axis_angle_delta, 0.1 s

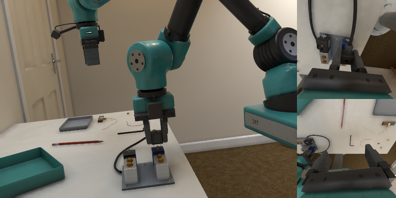R 656 -291 265, 0 0 -100, 0 -100 0, 94. L 547 9 77, 0 0 -100, -98 19 0, 28. Camera 720 667 301, -24 -95 -19, -96 26 -10

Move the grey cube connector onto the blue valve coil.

left position: 0.0 0.0 -0.1; gripper: 0.0
